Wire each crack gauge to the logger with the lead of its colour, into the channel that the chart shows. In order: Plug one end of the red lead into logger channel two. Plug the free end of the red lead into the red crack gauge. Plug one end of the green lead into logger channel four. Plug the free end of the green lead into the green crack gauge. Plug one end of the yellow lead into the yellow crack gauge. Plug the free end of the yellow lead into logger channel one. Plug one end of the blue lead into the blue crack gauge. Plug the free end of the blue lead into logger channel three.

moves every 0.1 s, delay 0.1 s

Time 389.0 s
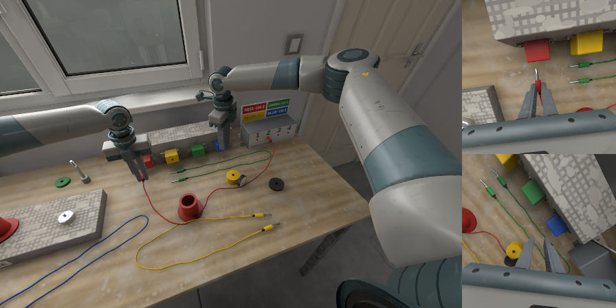C543 R496623395500600500543500590024e570538357 L421633362500600500594500534012e375548292

hold
hold
L501499499
L502499499
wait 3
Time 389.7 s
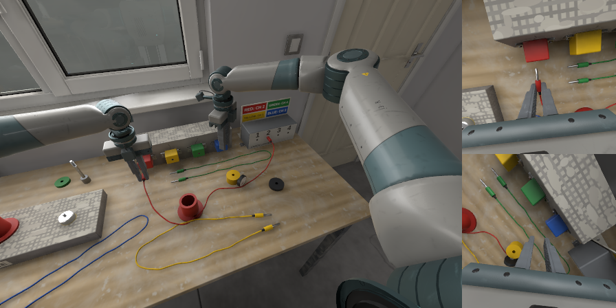C543 R496623395500600500543500590024e570538357 L422633362500600500594500534012e375548292

hold
R500499499 L502500504
L503501509
L502501511
L500500511
L498499510
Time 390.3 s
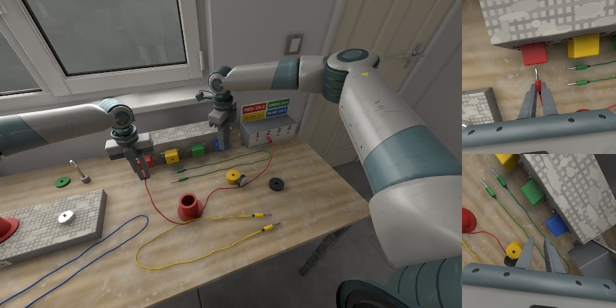C543 R496623396500600500543500590024e570538357 L422633364500600500594500534012e377548294

L496499511
L494499514
L492499519
L492499522
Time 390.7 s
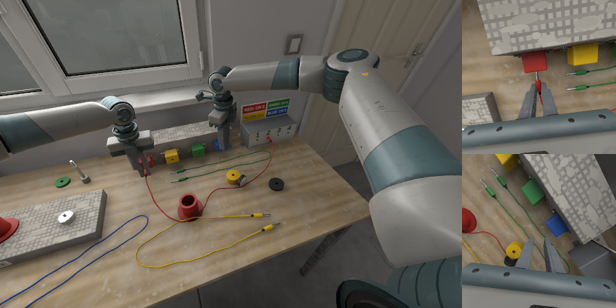C543 R496623396500600500543500590024e570538357 L421633369501600499594500534012e380550296

L491499523
L493499519
L494499514503500501500
L498499503
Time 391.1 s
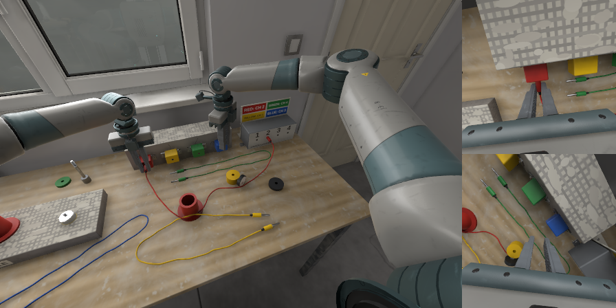C543 R496622396500600500543500590024e569538358 L419633374501600497594500534012e383551300

L500499497
L501499496
hold
hold
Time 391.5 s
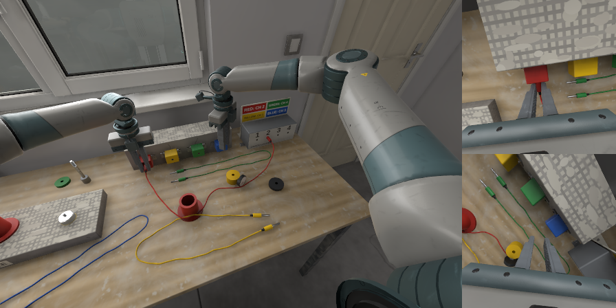C543 R496623396500600500543500590024e570538357 L419634373500600500594500534012e382550298

hold
hold
hold
R490499495500496500500 L501498497500500500512
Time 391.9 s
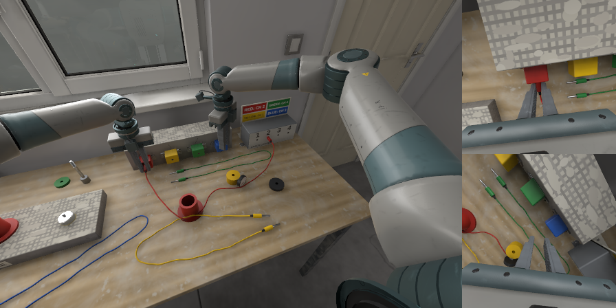C543 R496623395500600500543500590024e570538357 L419634373500600500594500534012e381550297

R479500491500492500500 L501497497
R464501486501486500500 L501490496
R455502484501482500500 L499483495
R449502482500479500500 L496476489e492485493
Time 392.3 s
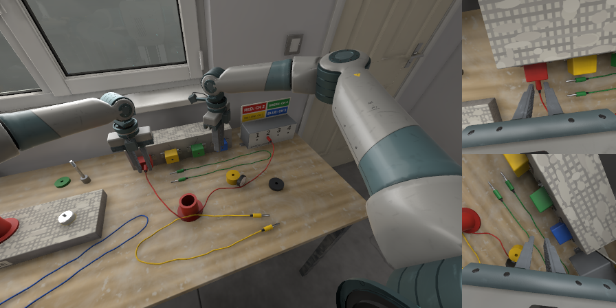C543 R486623392500600500531500595024e563539358 L420631372500600500594500534024e381549297

R447502482500477500500e453506500 L491474481
R447502481500477500500e450507499 L483473469
R447503481500476501500e451506497 L478474458
R447505481500477501500 L473478449
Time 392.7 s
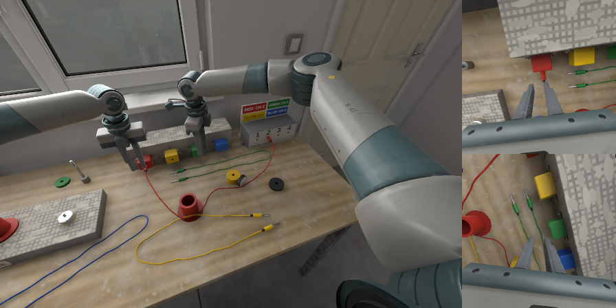C543 R469624387501600500506500600024e548540357 L415623364500600500594500534024e373543290

R448507481500476501500 L471483446
R452510483501477500500 L472488448
R458513485501477500500 L475491452
R470515489501481500500 L480495461
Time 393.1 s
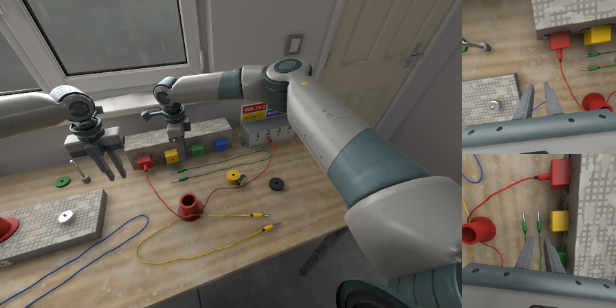C543 R453627382501600500479500598024e533544356 L406618348500600501594500534024e360540276

R482515493500485501500 L486496471
R492510497 L492497483
R498506498500496501500
hold
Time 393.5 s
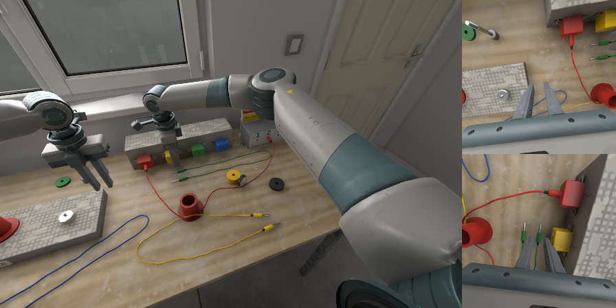C543 R448632380500600500466500594024e528548355 L402618340500600500594500534024e356540270

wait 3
L501499499
R502498500
R503499501
hold
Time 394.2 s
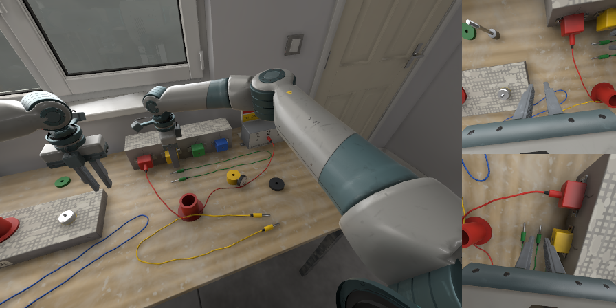C543 R448632380500600500466500594024e528548355 L402618340500600500594500534024e356540269

R502499500
hold
hold
R506515501500500500494e499508500
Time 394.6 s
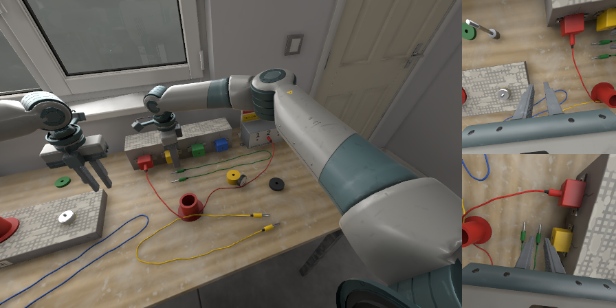C543 R448632380500600500466500594024e529548355 L402618340500600500594500534024e356540269

R511530502500501500500
R512537503
R508531501
R503519500
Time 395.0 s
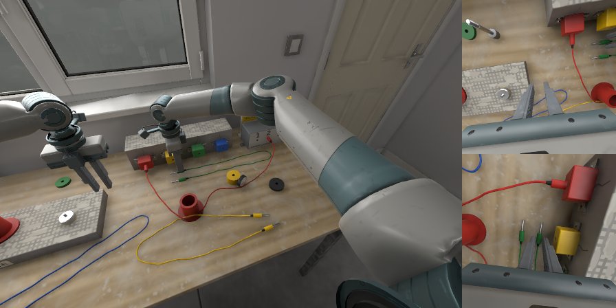C543 R451642381500600500467500594018e530553355 L402618340500600500594500534024e355540269

R501511499
hold
hold
hold
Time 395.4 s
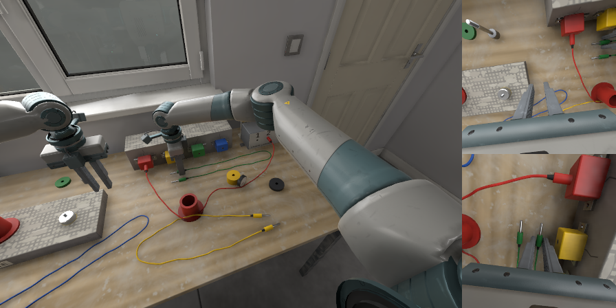C543 R451645381500600500467500594018e530555355 L402618340500600500594500534024e356540269

R501499500500500500482
hold
hold
hold
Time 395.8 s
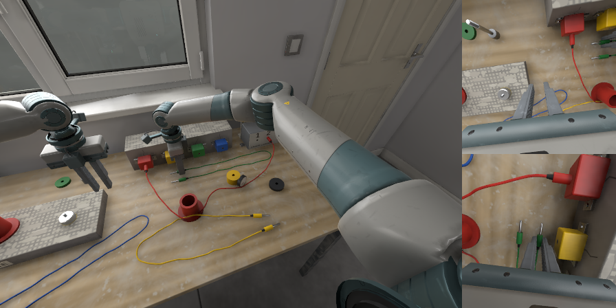C543 R451645381500600500467500594012e529555355 L402618340500600500594500534024e356540269

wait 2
R505486495500503500500 L507500502500496500500
R510472492500507500500 L513501506500492500500
R523457491500512500500e526471506 L522502511500486500500
R537453493500516500500e538466507 L527502514500480500500
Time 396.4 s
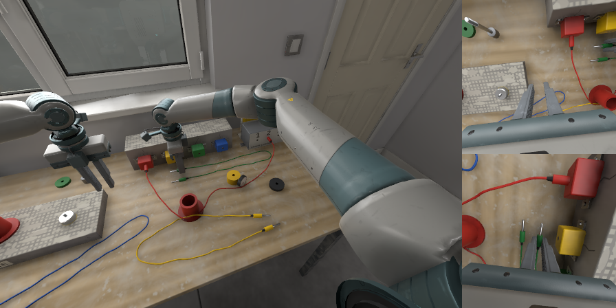C543 R454639379500600500473500596012e534550356 L405619342500600500591500541024e358540272

R551457499500519500500e551469507 L530503516500477500500e520499526
R561467504499521500500e557478506 L531503516500475500500
R567479510499522500500e560486504 L531503516500475500500
R570488513499522500500e562492501 L531503516501475500500
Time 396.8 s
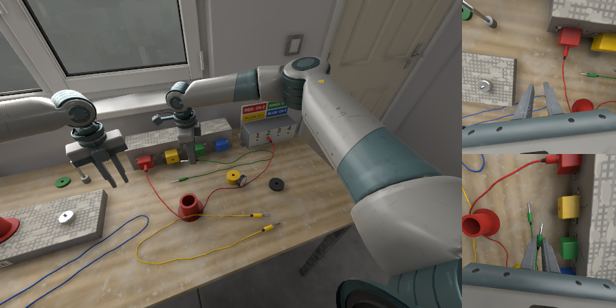C543 R471627380500600501495499600012e552541358 L414620347500600500577500564024e364540280

R571495516500521500500e561494498 L531504516501475500500
R572498516500521500500 L530504516501475500500
R571499517500521500500 L530504516500475500500
R571498517499521500500 L530504516500475500500
